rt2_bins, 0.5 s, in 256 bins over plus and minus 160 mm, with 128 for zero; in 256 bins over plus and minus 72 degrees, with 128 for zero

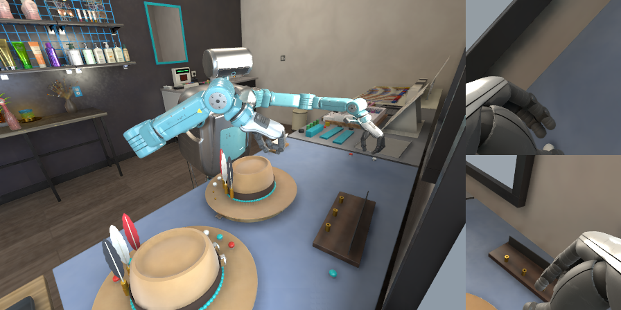R 562 -260 1062, -14 40 -91, 94 34 0, 9, tips 16 30 124, 16 64 125, 7 44 74. L 697 380 860, -1 0 -100, -99 10 1, 25, tips 15 -27 124, 24 -67 125, 7 -67 125. Base. Camera 871 -728 1320, -64 63 -44, 72 69 -6

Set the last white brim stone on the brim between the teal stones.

0 128 128 128 128 128 128 230 128 128 128 128 128 128 128 128 128 143 147 123 128 128 136 190 128 128 128 128 128 128 128 128 128 128 128 128
